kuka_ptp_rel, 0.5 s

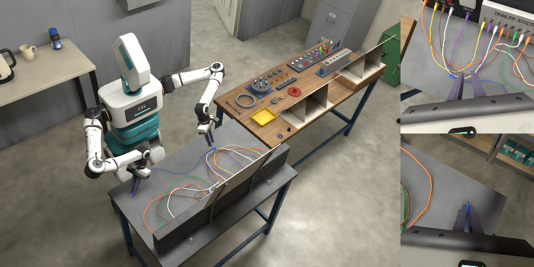R joints 83 31 -114 124 -119 100 -14, 350 -224 17, 19 -46 -87, -93 -38 0, 11. L joints 119 62 -118 128 -99 80 -87, 423 291 161, 26 14 -95, 47 -88 1, 22. Torso joints 383. Base. Camera 1389 -667 1716, -50 45 -74, 63 78 4

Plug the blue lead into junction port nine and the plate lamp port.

R: PTP_REL {A1 7.85, A2 9.54, A3 1.27, A4 8.80, A5 5.19, A6 1.86, A7 -2.20}
R: GRIP(0.0)
